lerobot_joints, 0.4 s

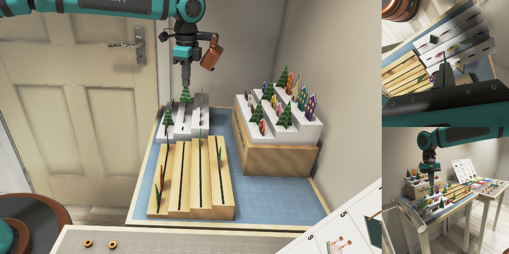R joints -43 11 86 -1 83 42, 582 481 170, 1 -1 -100, -2 100 -1, 1. Camera 837 -243 475, -26 81 -53, 95 32 2
{"j1.pos": -42.9, "j2.pos": 10.9, "j3.pos": 85.7, "j4.pos": -0.6, "j5.pos": 83.3, "j6.pos": 42.1, "grip.pos": 1}

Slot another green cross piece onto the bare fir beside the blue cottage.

{"j1.pos": -48.3, "j2.pos": 14.5, "j3.pos": 81.4, "j4.pos": 0.0, "j5.pos": 83.8, "j6.pos": 33.0, "grip.pos": 0}
